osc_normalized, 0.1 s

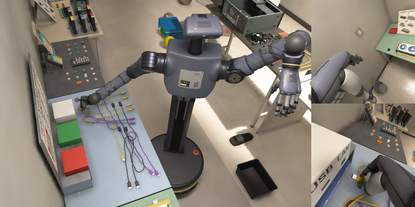R 59 -683 44, 14 -31 -94, -87 -49 3, 2, tips 14 34 124, 16 56 125, 7 45 63, -10 43 56, -22 42 51. L 452 301 704, 0 0 -100, -100 0 0, 96, tips 15 12 123, 21 -106 124, 4 -106 125, -13 -107 122, -28 -104 102. Base. Camera 1191 -116 1423, -67 -4 -74, -11 99 5

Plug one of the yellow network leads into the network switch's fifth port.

[0.009, -0.021, -0.002, 0.000, 0.000, 0.000, 1.00, 0.000, 0.000, 0.000, 0.000, 0.000, 0.000, 0.000, 0.000, 0.000, 0.000, 0.000, 0.000, 0.000, 0.000, 0.000, 0.000, 0.000, 0.000, 0.000, 0.000, 0.000, -1.00, 0.000, 0.000, 0.000, 0.000, 0.000, 0.000, 0.000, 0.000, 0.000, 0.000, 0.000, 0.000, 0.000, 0.000, 0.000, 0.000, 0.000, 0.000]
